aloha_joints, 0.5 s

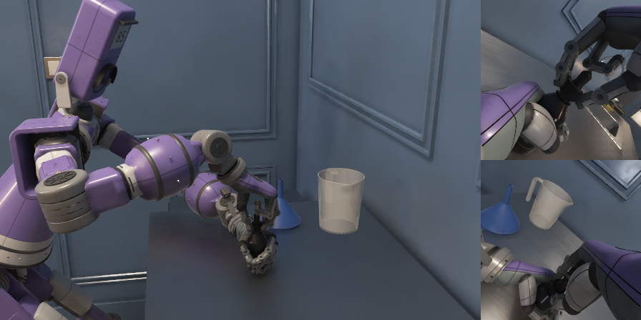R joints 121 82 -79 107 83 -66 16, 512 -369 108, 0 -1 -100, 98 18 0, 16, tips 15 31 124, 24 65 126, 6 60 125, -10 41 58. L joints 91 -21 -77 42 123 -15 12, 496 -407 39, -39 -89 -23, -91 41 -1, 0, tips 17 -42 120, 17 -52 122, 5 -42 120, -12 -49 120. Torso joints 384. Camera 328 -1382 585, 14 94 -30, 99 -15 -1
[1.597, -0.374, -1.347, 0.737, 2.147, -0.263, 0.212, 0.00, 0.017, -0.042, 0.120, 0.017, -0.052, 0.122, 0.005, -0.042, 0.120, -0.012, -0.049, 0.120, 2.117, 1.430, -1.384, 1.874, 1.455, -1.153, 0.287, 0.17, 0.015, 0.031, 0.124, 0.024, 0.065, 0.126, 0.006, 0.060, 0.125, -0.010, 0.041, 0.058, 0.384]

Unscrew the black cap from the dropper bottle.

[1.574, -0.389, -1.308, 0.698, 2.153, -0.297, 0.160, 0.00, 0.019, -0.065, 0.109, 0.019, -0.039, 0.116, 0.005, -0.042, 0.120, -0.012, -0.048, 0.120, 2.119, 1.393, -1.400, 1.685, 1.805, -1.157, -0.332, 0.19, 0.016, 0.031, 0.124, 0.024, 0.065, 0.126, 0.006, 0.061, 0.126, -0.010, 0.041, 0.058, 0.386]
